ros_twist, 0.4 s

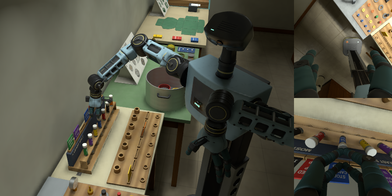R 359 -570 184, 8 -5 -100, 60 80 1, 0, tips 19 -4 131, 19 7 131, -19 4 131, -19 -7 130. L 350 216 526, 0 0 -100, 0 -100 0, 112, tips 19 66 131, 19 -66 131, -19 -66 131, -19 66 131. Base. Camera 854 563 1189, -49 -64 -59, -81 59 2

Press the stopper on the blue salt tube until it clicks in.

right_twist: {linear: {x: -0.002, y: 0.002, z: -0.023}, angular: {x: -0.01, y: 0.00, z: 0.00}}
right_gripper: {position: 0.000}
right_thumb: {thumb_x: 0.000, thumb_y: -0.001, thumb_z: 0.001}
right_index: {index_x: 0.000, index_y: -0.001, index_z: -0.002}
right_middle: {middle_x: 0.000, middle_y: -0.002, middle_z: -0.002}
right_ring: {ring_x: 0.000, ring_y: 0.000, ring_z: 0.000}
left_twist: {linear: {x: -0.006, y: 0.010, z: 0.000}, angular: {x: -0.01, y: 0.00, z: 0.00}}
left_gripper: {position: 0.112}
left_thumb: {thumb_x: 0.000, thumb_y: 0.000, thumb_z: 0.000}
left_index: {index_x: 0.000, index_y: 0.000, index_z: 0.000}
left_middle: {middle_x: 0.000, middle_y: 0.000, middle_z: 0.000}
left_ring: {ring_x: 0.000, ring_y: 0.000, ring_z: 0.000}
cmd_vel: {linear: {x: 0.000, y: 0.000}, angular: {z: 0.000}}
